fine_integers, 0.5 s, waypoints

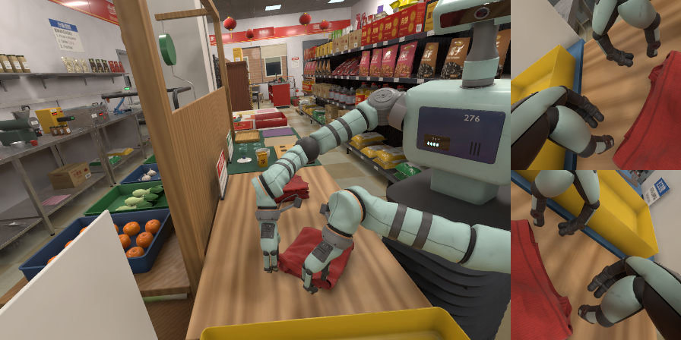R 611 -113 865, -12 -7 -99, 66 74 -14, 21, tips 13 23 104, 18 56 105, 3 57 105. L 559 -6 865, -13 -6 -99, -99 -6 13, 22, tips 13 -22 104, 17 -56 105, 3 -57 105. Base. Camera 842 330 1333, -39 -84 -37, -89 45 -10
61069,-11285,86464,-10934,-28424,1683,2124,1269,2269,10417,1786,5642,10503,348,5666,10506,55853,-584,86473,21916,-20561,-749,2189,1275,-2209,10428,1745,-5641,10488,332,-5676,10510,0,0,0

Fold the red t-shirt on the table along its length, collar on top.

61010,-11331,88105,-10929,-28425,1683,2099,1257,2232,10422,1762,5684,10518,351,5646,10499,55808,-588,88035,21949,-20598,-655,2178,1247,-2190,10439,1738,-5677,10490,399,-5718,10510,-22,-6,0
